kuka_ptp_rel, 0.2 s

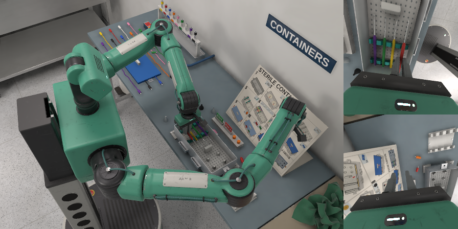R joints 96 29 -89 64 93 -96 -67, 745 -234 186, 0 0 -100, -98 -21 0, 27. L joints 99 21 -103 116 -87 78 16, 446 12 82, 0 0 -100, -98 -21 0, 8. Torso joints 606. Base. Camera 83 -794 1274, 21 60 -77, 94 -34 0

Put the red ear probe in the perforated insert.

R: PTP_REL {A1 -0.04, A2 0.04, A3 -0.01, A4 0.08, A5 -0.02, A6 0.05, A7 0.03}
L: PTP_REL {A1 -1.00, A2 -0.27, A3 -1.20, A4 -0.20, A5 -1.50, A6 -1.03, A7 0.26}
L: GRIP(0.0)
